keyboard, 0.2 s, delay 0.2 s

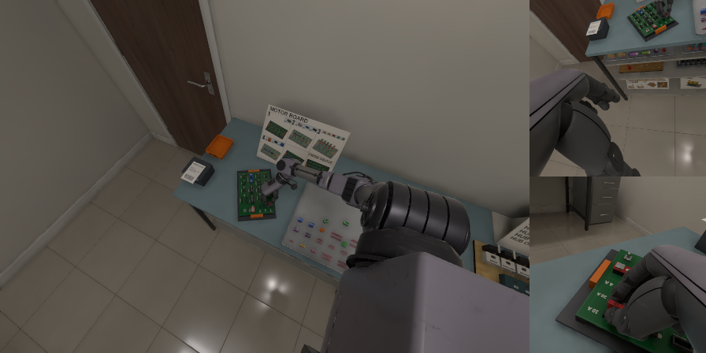R 25 897 362, 1 92 -39, -99 -5 -15, 0, tips 17 42 123, 21 56 125, 5 52 124, -12 43 56, -28 41 51. L -290 566 -236, 17 97 -17, 14 -20 -97, 96, tips 15 12 123, 26 -105 124, 5 -106 125, -16 -106 122, -40 -102 103. Base. Head -64 60. Camera 936, 0 87 50, 100 0 0

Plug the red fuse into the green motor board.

R> f2 k1
